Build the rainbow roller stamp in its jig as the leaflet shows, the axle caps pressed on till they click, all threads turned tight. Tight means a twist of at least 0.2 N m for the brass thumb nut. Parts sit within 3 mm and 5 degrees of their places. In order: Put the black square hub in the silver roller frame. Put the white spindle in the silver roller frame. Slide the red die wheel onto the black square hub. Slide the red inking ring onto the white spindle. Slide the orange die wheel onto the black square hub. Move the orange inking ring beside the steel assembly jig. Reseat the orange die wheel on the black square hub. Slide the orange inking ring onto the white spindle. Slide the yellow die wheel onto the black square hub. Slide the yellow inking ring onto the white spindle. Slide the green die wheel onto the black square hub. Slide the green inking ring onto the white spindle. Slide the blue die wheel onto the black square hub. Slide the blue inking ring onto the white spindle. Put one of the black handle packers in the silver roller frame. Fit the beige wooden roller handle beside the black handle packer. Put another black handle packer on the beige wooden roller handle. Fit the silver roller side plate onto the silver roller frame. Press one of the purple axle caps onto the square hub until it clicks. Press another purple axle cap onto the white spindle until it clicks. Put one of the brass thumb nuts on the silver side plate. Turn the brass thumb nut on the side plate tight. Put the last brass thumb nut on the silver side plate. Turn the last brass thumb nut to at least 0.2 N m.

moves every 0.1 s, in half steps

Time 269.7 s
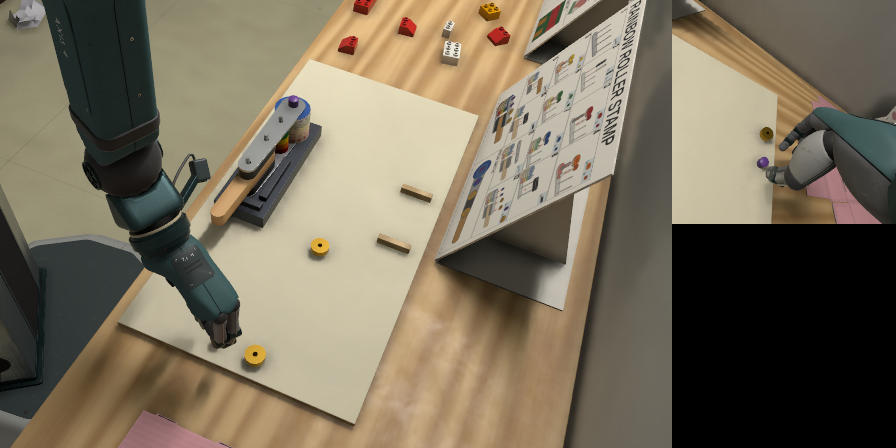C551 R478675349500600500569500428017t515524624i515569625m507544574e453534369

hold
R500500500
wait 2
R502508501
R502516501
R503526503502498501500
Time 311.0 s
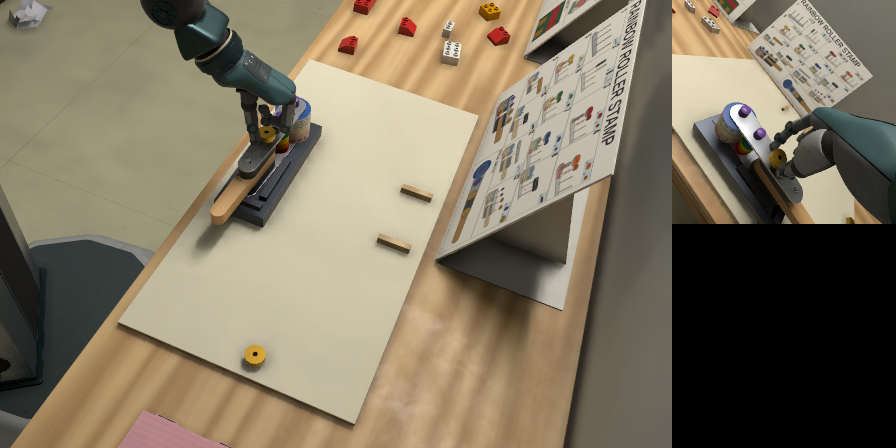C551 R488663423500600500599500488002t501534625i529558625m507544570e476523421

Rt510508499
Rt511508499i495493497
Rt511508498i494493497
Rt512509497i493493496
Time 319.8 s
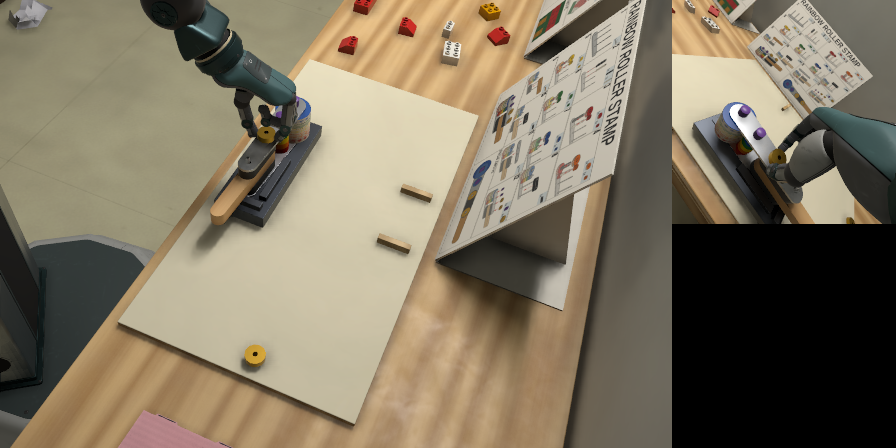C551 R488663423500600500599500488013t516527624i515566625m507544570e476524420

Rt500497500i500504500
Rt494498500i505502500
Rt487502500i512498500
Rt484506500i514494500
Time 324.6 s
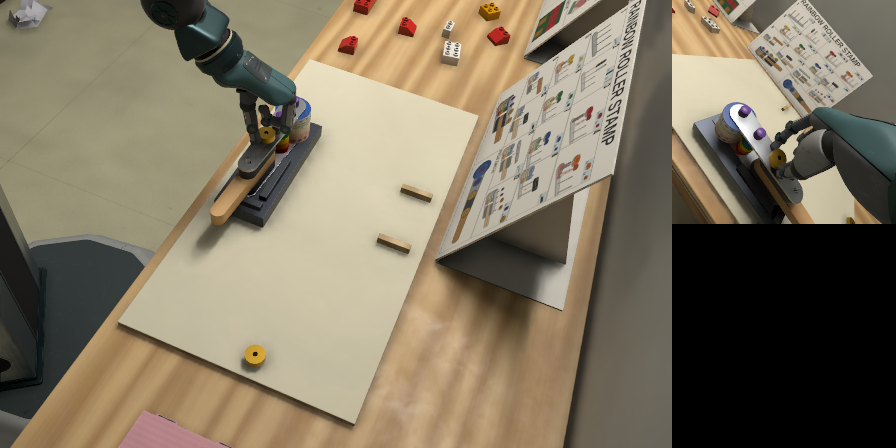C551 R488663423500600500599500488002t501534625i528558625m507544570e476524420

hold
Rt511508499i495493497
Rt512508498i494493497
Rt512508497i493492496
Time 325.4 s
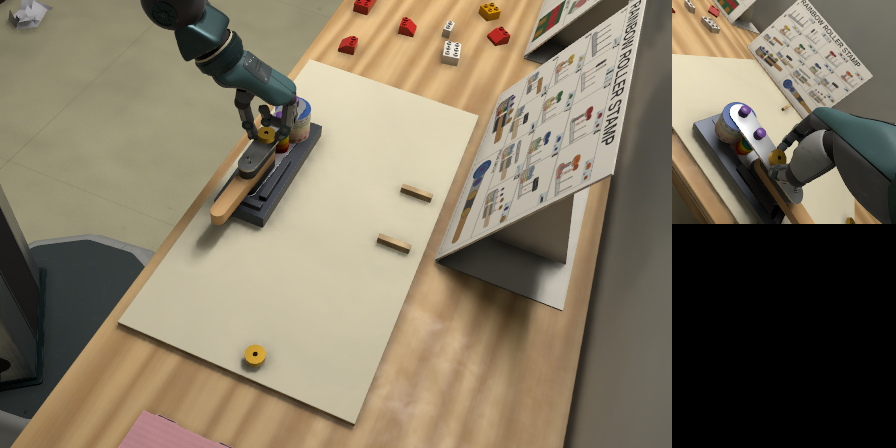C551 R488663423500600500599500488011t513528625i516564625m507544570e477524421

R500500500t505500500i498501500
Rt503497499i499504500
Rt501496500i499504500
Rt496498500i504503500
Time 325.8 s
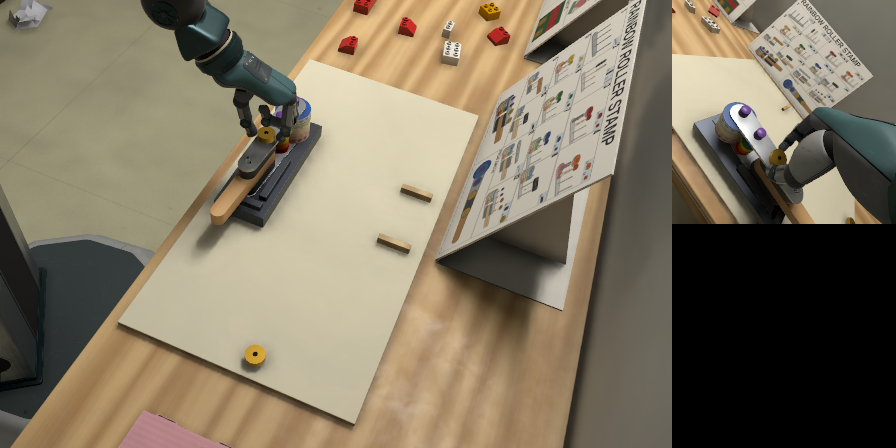C551 R488663423500600500599500488016t516525625i515568625m507544570e477524421

Rt488502500i511499500
Rt484506500i515494500
Rt486508500i512493500
Rt495509499i504492499
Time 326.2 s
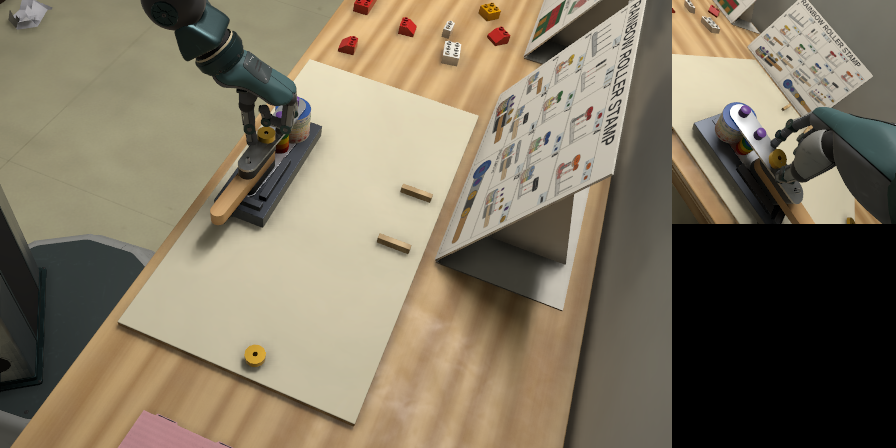C551 R488663423500600500599500488008t499530625i531562625m507544570e477524421

Rt505511499i497490498
Rt510512499i494488497
Rt511508500i494491498
hold
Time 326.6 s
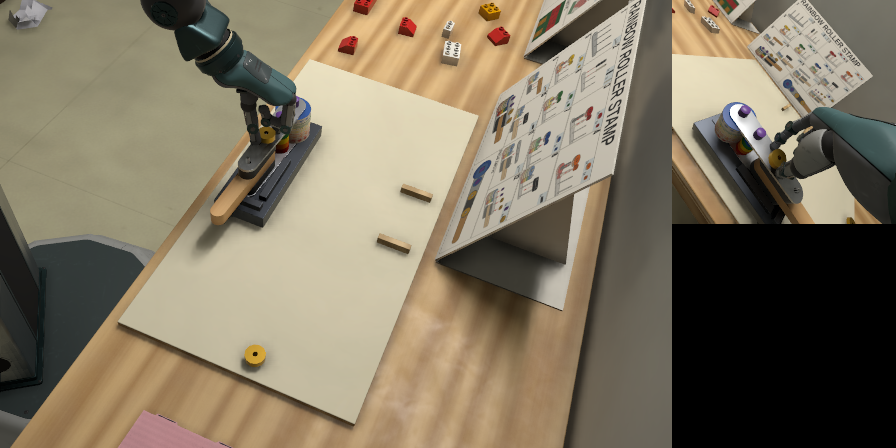C551 R488663423500600500599500488003t502534625i528558625m507544570e477524420

Rt511508499i495493497
Rt511508498i494493496
Rt512508497i493493496
Rt513509497i493492496
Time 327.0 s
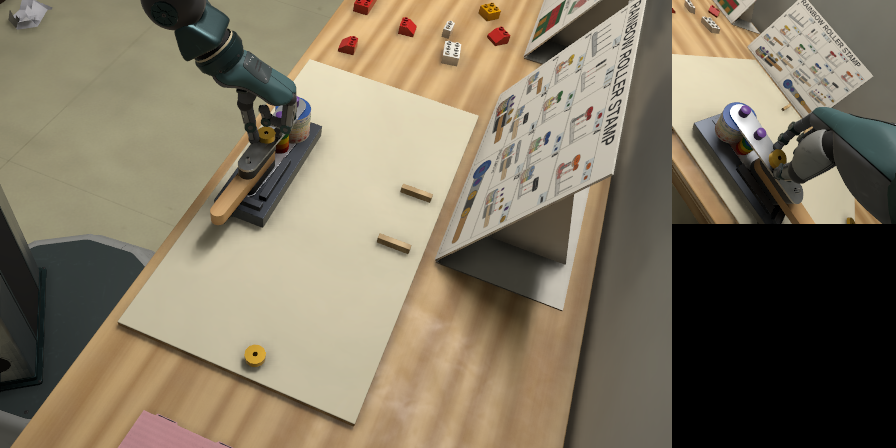C551 R488663423500600500599500488008t506530625i523562625m507544570e477524421

Rt513511497i494491497
Rt512512497i496490497
Ri498489497
Rt505501499i498500500
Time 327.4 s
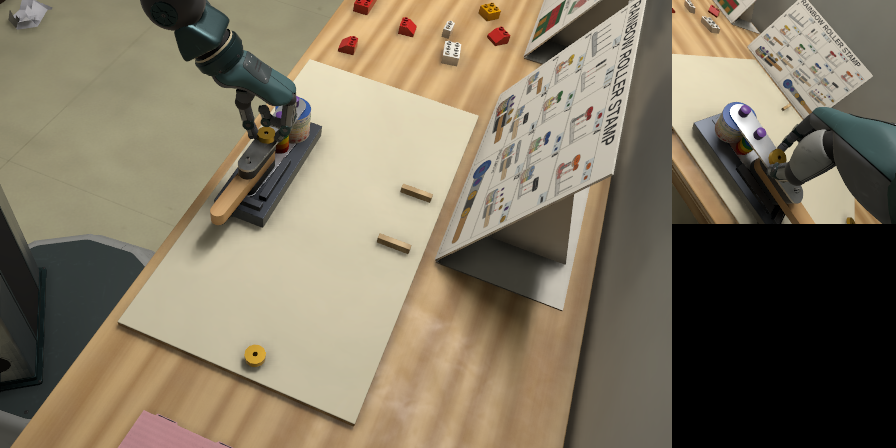C551 R488663423500600500599500488011t515528625i516564625m507544570e477524421

Rt503498499i499503500
Rt502497499i499504499
Rt498498499i501503499
Rt491500500i508501500
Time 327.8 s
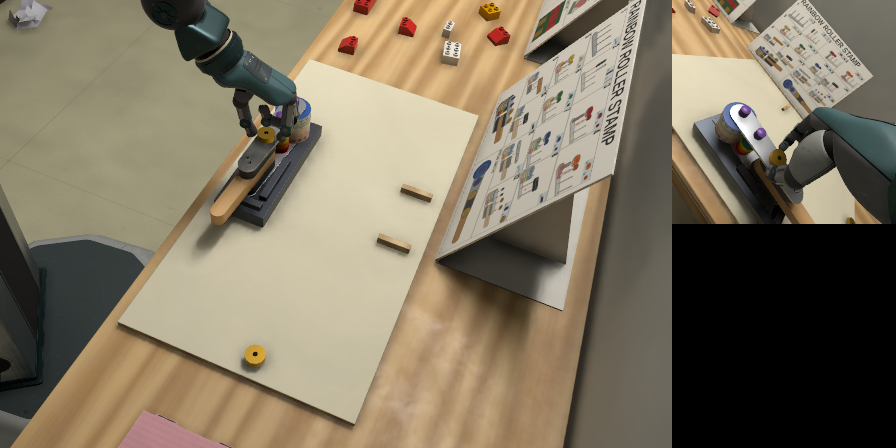C551 R488663423500600500599500488016t515525624i516568625m507544570e477524421

Rt485504500i513496500
Rt485507500i514493500
Rt492508500i508492500
Rt501510500i500491499
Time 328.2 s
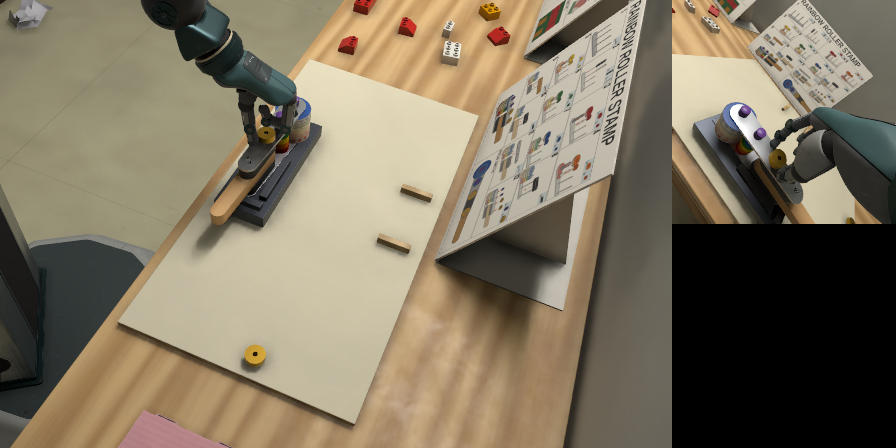C551 R488663423500600500599500488006t499532624i531561625m507544570e477524421

Rt508512499i495489497
Rt509512499i493489497
Rt510508499i494492497
Rt511507499i495492497
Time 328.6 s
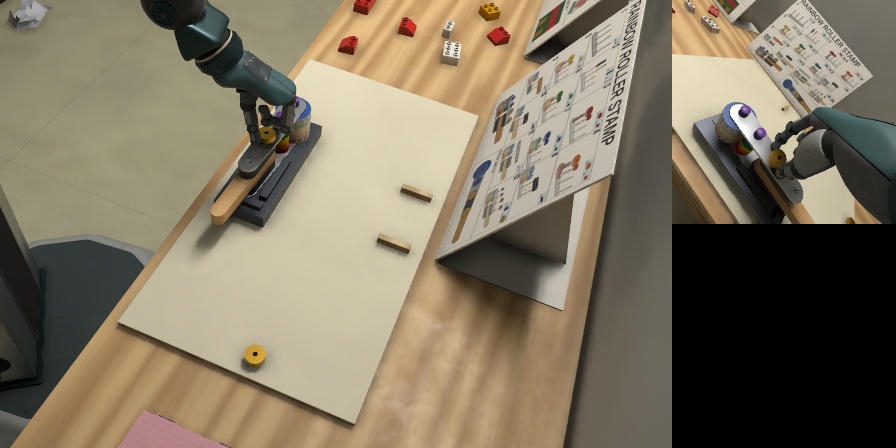C551 R488663423500600500599500488003t502533625i527559625m507544570e477524421

Ri495492497
Rt512508498i494493497
Rt512509497i493492496
Rt513510497i494491496
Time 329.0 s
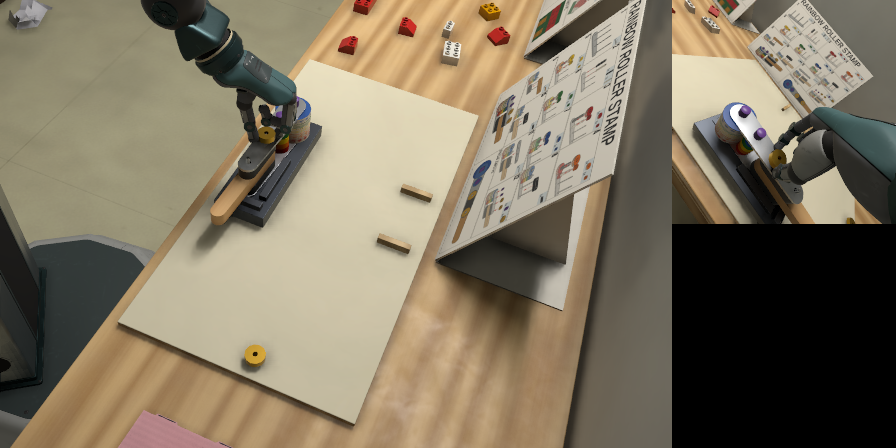C551 R488663423500600500599500488009t507529625i521562625m507544570e477524421

Rt512512496i495490496
Rt511513496
Ri498489497
Rt504499500i498502500
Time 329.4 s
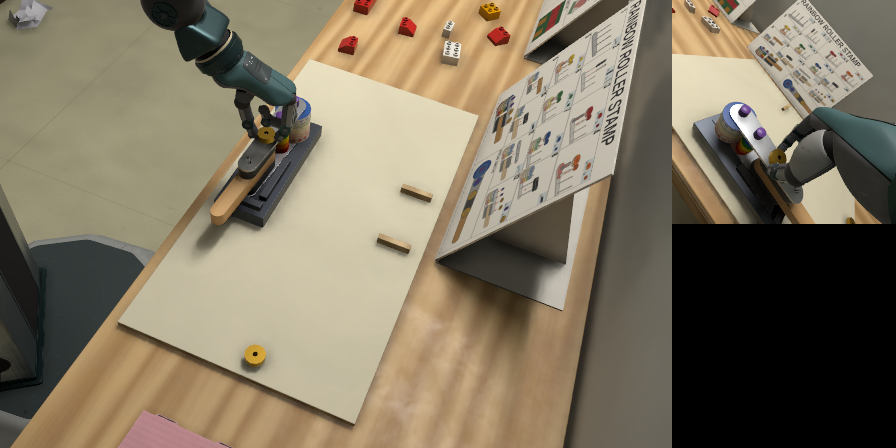C551 R488663423500600500599500488011t515528625i515564625m507544570e477524421

Rt502496500i499505500
Rt500497500
Rt494499500i505502500
Rt487503500i512498500
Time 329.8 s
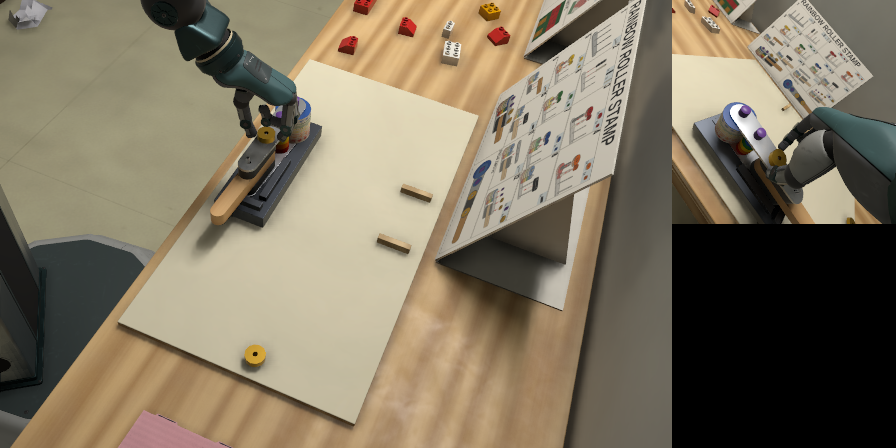C551 R488663423500600500599500488017t512525625i518568625m507544570e477524421

Rt484507500i515494500
Rt489508499i511492499
Rt498509499i503491499
Rt506511499i496490498
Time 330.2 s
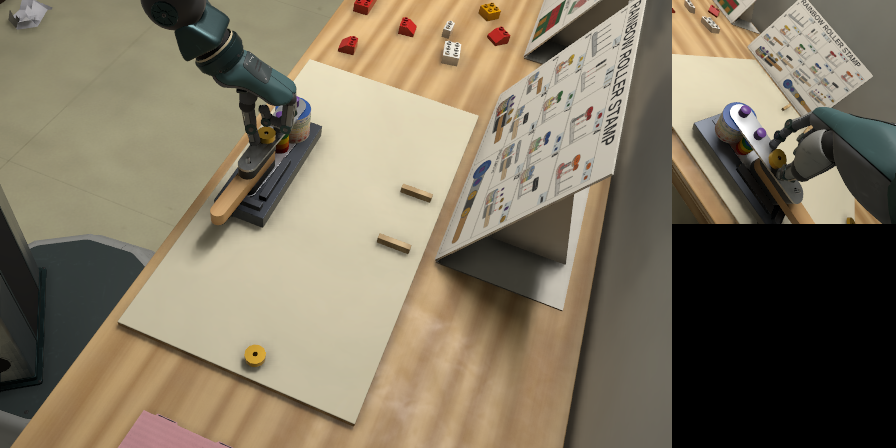C551 R488663423500600500599500488003t500533624i531559625m507544570e477524421

Rt509512499i493488497
Rt510508500i494492498
Rt510508499
Rt511508499i495493497
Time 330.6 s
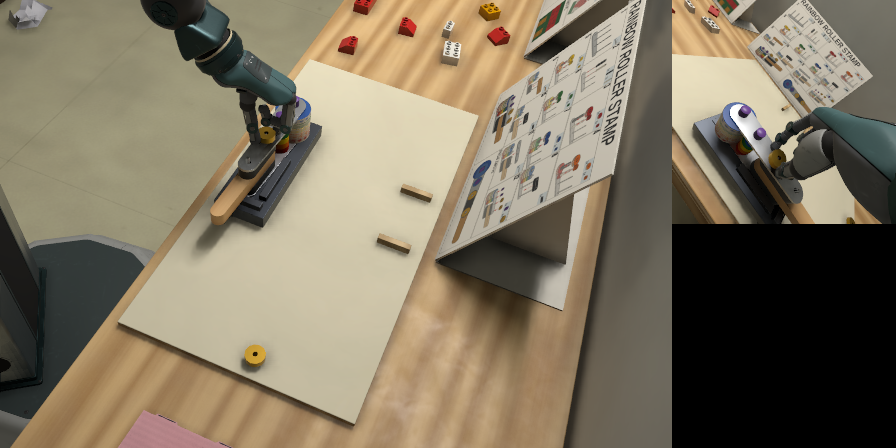C551 R488663423500600500599500488004t503533625i527559625m507544570e477524421

Rt511508498i494492496
Rt512509497i493492496
Rt512510497i493492496
Rt512511496i494491496
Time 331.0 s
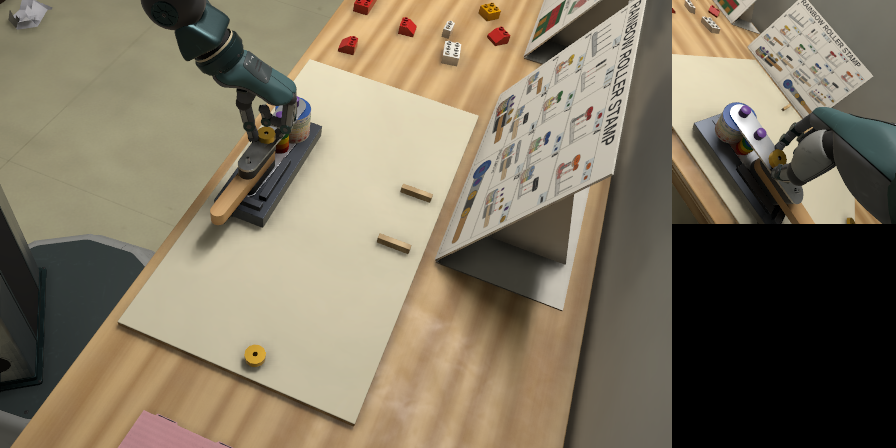C551 R488663423500600500599500488010t508529625i520563625m507544570e477524421

Rt511513496
Rt510514496i498489497
Rt504500500i498501500
Rt503497500i499504500
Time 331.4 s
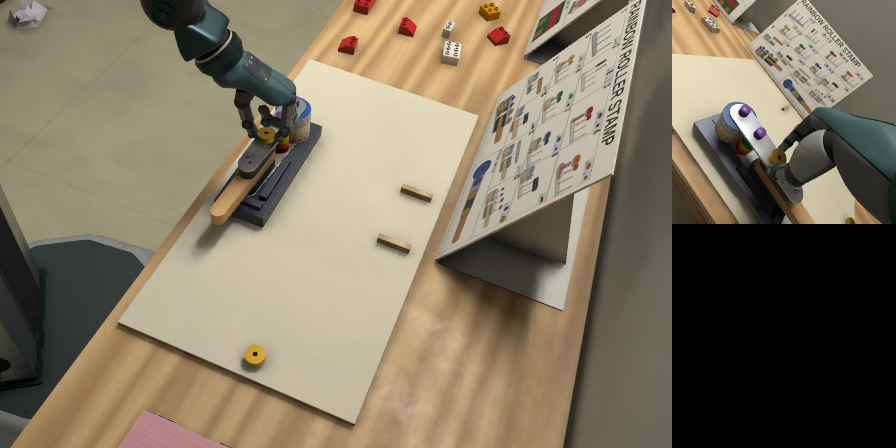C551 R488663423500600500599500488013t515527625i515565625m507544570e477524421

Rt501496500i499504500
Rt497498500i503503500
Rt489501500i509500500
Rt484505500i514495500
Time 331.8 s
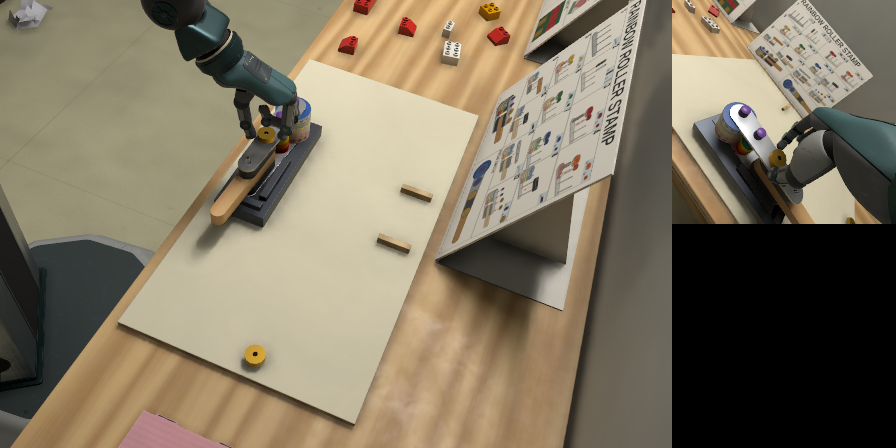C551 R488663423500600500599500488016t509525625i521568625m507544570e477524421

Rt486508500i513492500
Rt494509499i507492499
Rt503511499i499491498
Rt509512498i494489497
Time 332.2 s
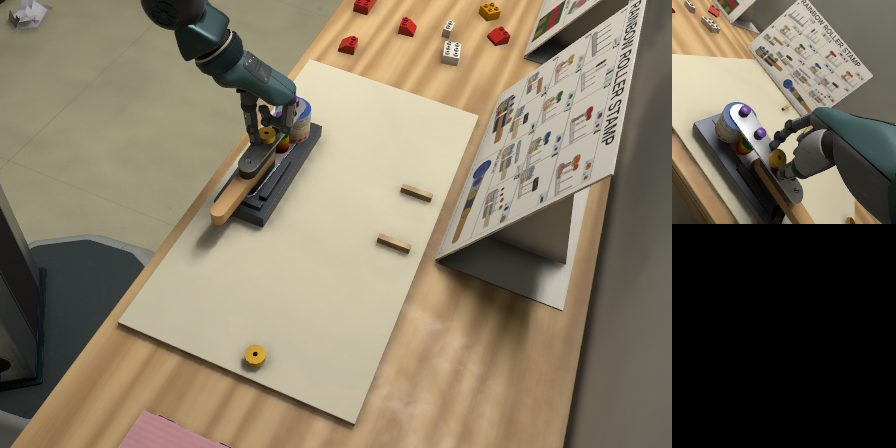C551 R488663423500600500599500488002t500534625i530558624m507544570e477524421

Rt511508500i494491498
hold
Rt510507499i494492497
Rt511508498
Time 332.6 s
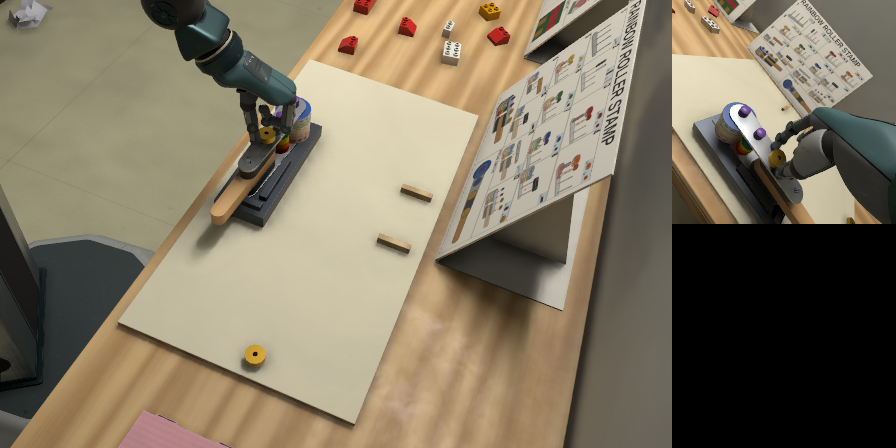C551 R488663423500600500599500488004t503533625i527559625m507544570e477524421

Rt512508497i493493496
Rt513509497i493492496
Rt513510497i493491496
Rt512512497i495490497
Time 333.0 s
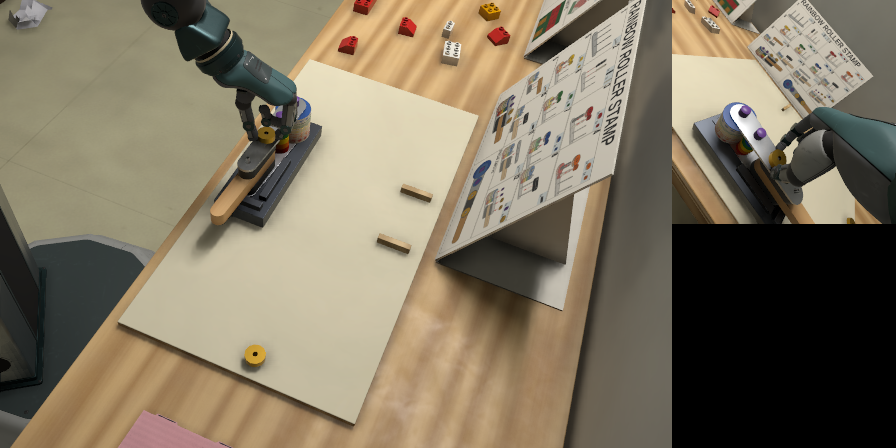C551 R488663423500600500599500488011t510528625i518563625m507544570e477524421

Rt510513497
Rt505501499i498501500
Rt503499499i499502500
Rt502497500i499504500
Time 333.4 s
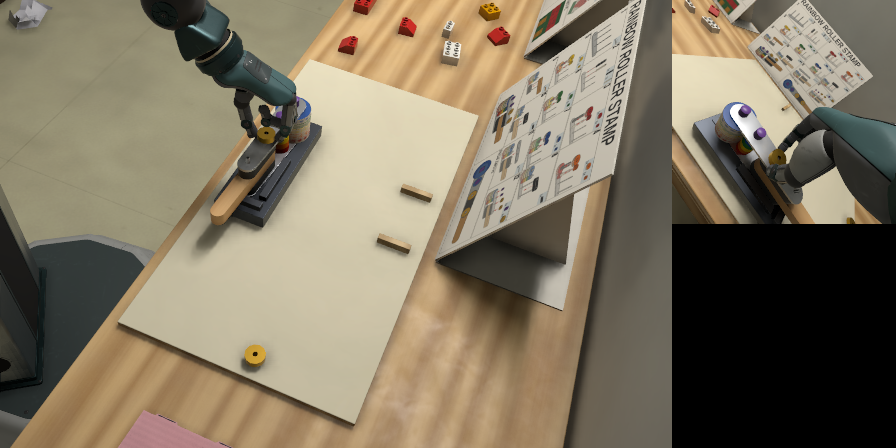C551 R488663423500600500599500488014t515526624i515566625m507544570e477524421

Rt500498500i501503500
Rt493499500i507501500
Rt486503500i513497500
Rt484507500i514494500
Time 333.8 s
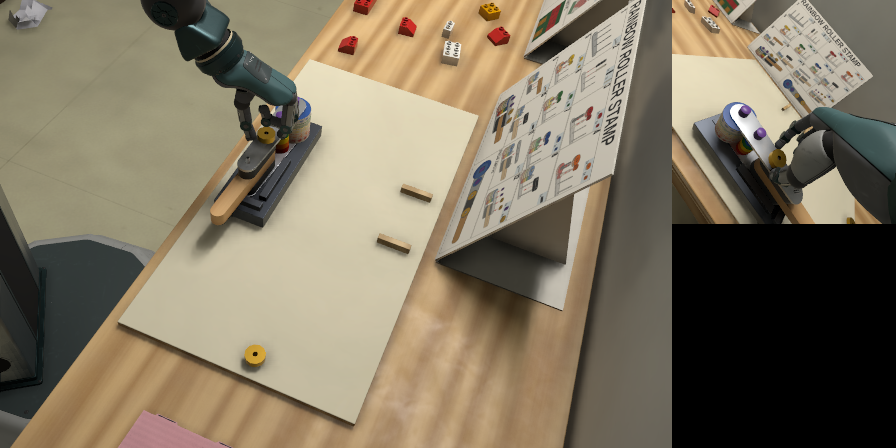C551 R488663423500600500599500488014t505526625i525566626m507544570e477524421

Rt490508499i509493499
Rt499510499i501491498
Rt507511499i495489497
Rt509512499i493488497
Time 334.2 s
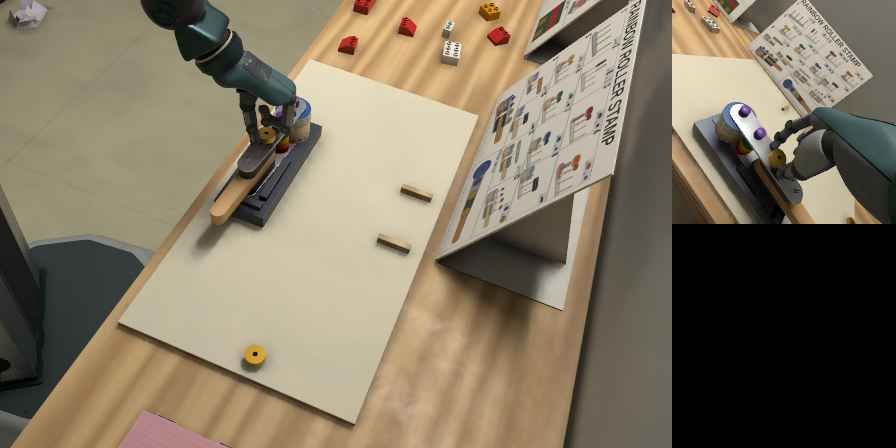C551 R488663423500600500599500488002t501534624i529558624m507544570e477524421

Rt511508500i495492498
Ri495492497
Rt511508499i495493497
Rt512508498i494493497
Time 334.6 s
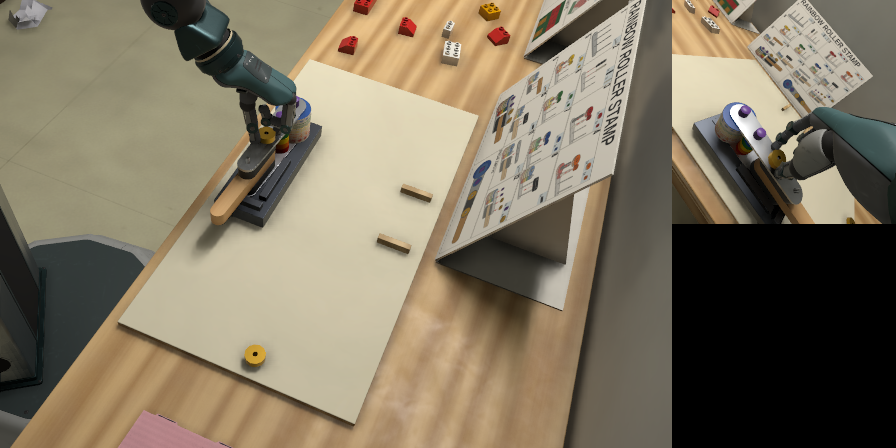C551 R488663423500600500599500488005t503532625i526560625m507544570e477524421

Rt512508497i493492496
Rt513510496i493492496
Rt513511496i494491496
Rt512513497
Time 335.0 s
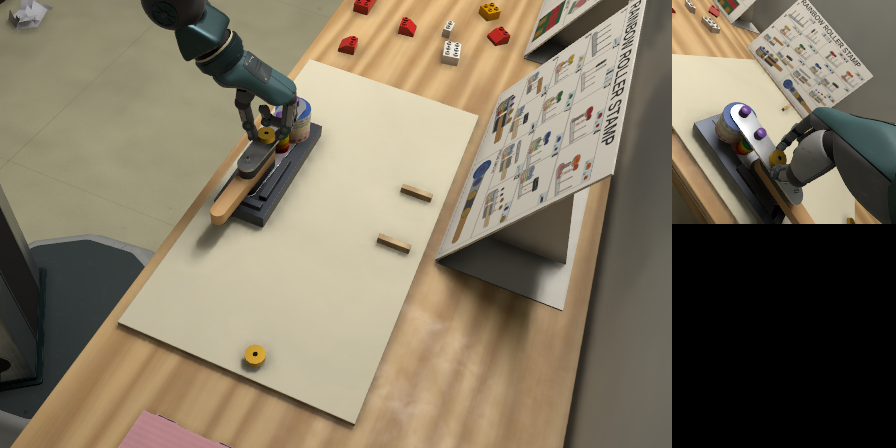C551 R488663423500600500599500488011t510528624i517564625m507544570e477524421

hold
Rt505500500i498501500
Rt504497499i498505500
Rt503497499
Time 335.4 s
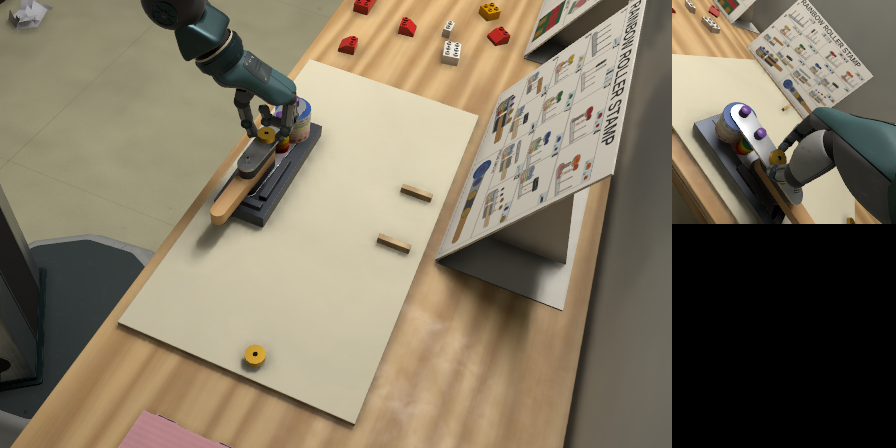C551 R488663423500600500599500488015t516526624i515567625m507544570e477524421

Rt496498500i504503500
Rt489501500i511499500
Rt485506500i515494500
Rt486508500i512492500
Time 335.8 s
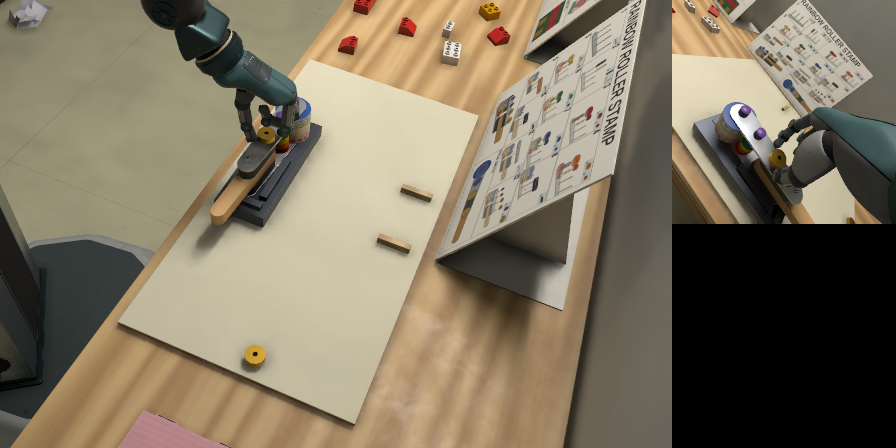C551 R488663423500600500599500488012t503528624i528565625m507544570e477524421

Rt495509500i504492499
Rt504511499i497490498
Rt510512499i494488497
Rt511508500i495492498
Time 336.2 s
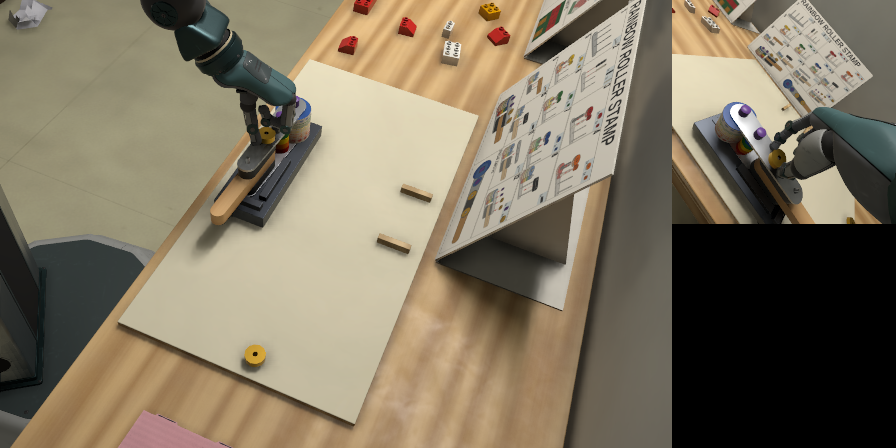C551 R488663423500600500599500488001t501535624i529557625m507544570e477524421

Ri495493498
Rt511507499i494493497
Rt512507498i494493497
Rt513508497i494493496
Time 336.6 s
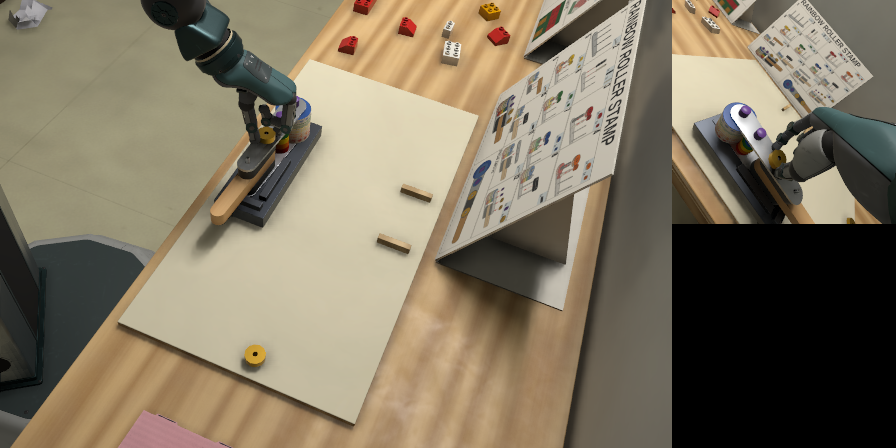C551 R488663423500600500599500488005t503532624i525560625m507544570e477524421

Rt514509497i494492496
Rt514510497i494492496
Rt513511497i494491497
Rt512513497
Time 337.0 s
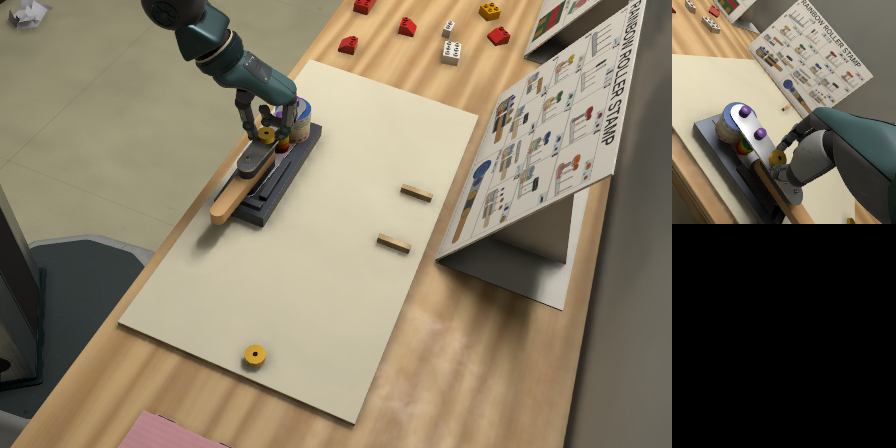C551 R488663423500600500599500488011t511528624i517564625m507544570e477524421

Rt507500500i497501500
Rt505498500i499503500
Rt504496500i499505500
Rt499498500i502503500
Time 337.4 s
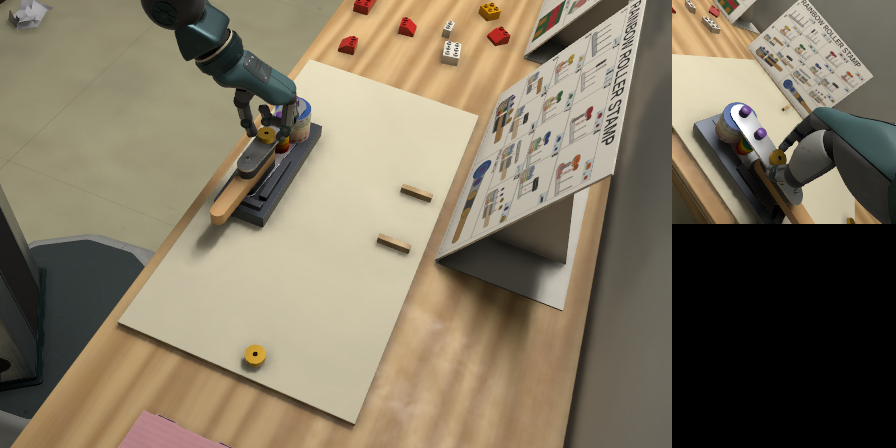C551 R488663423500600500599500488016t516525625i515568625m507544570e477524421

Rt491500500i508501500
Rt485504500i513496500
Rt485508500i514493500
Rt492509499i508492499
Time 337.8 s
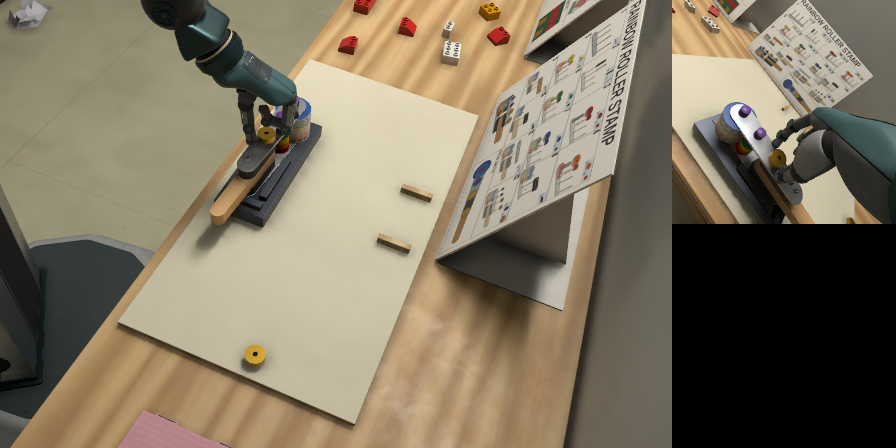C551 R488663423500600500599500488010t499529625i530563625m507544570e477524421

Rt501510499i500491499
Rt508511499i494489498
Rt510511499i494489497
Rt511507499i495492497
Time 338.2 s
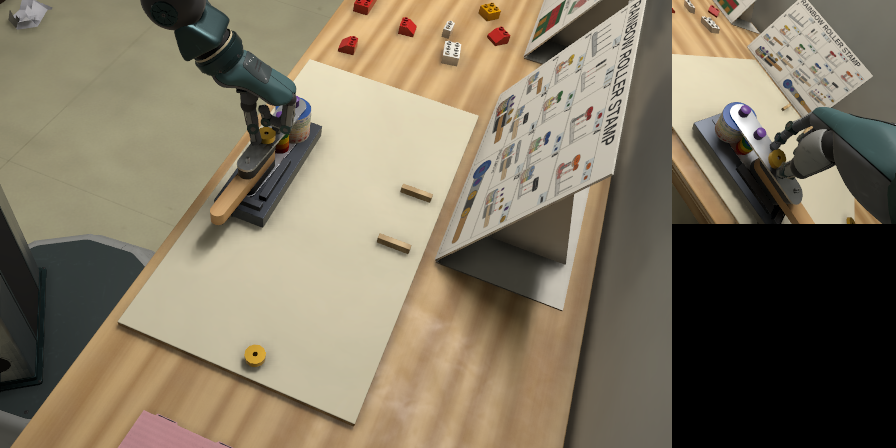C551 R488663423500600500599500488002t501534625i529558625m507544570e477524421

Ri495492497
Rt511507499i494493497
Rt512508498i494493496
Rt513508497i493493496
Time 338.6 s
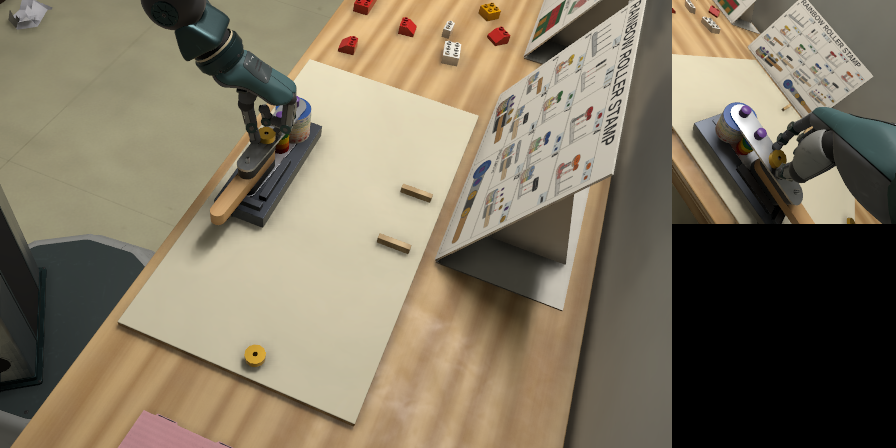C551 R488663423500600500599500488005t503532624i524560625m507544570e477524421

Rt515509497i494492496
Rt515510497i494491497
Rt514511497
R499500497
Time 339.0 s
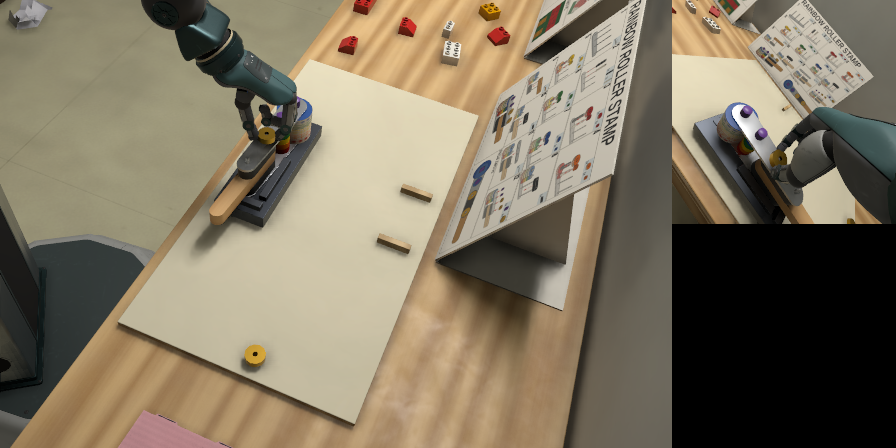C551 R488663423500600500599500489010t510529624i517564625m507544570e477524421

Rt507509498i499492498
Rt507501499i499500499
Rt506496500i498505500
hold
